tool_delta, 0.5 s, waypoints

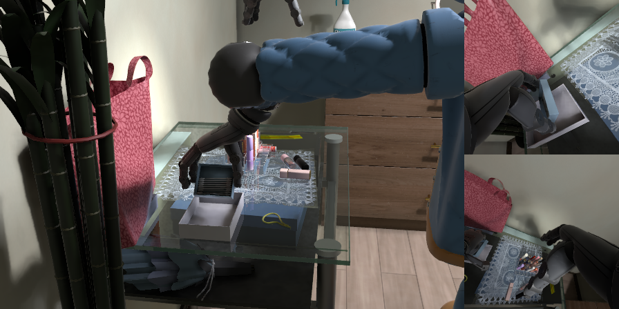R 83 161 1223, 0 100 0, -88 0 48, 96, tips 17 -13 122, 29 106 124, 6 107 125, -18 107 121. L -47 464 1070, -2 100 -1, 99 2 -14, 82, tips 16 -1 124, 28 -94 125, 6 -105 124, -18 -103 119. Camera 550, -1 36 93, 100 3 0

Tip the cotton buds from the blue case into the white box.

R500500500500500500500 L498500502495543499485t501491500i499509501m500501500r501500500
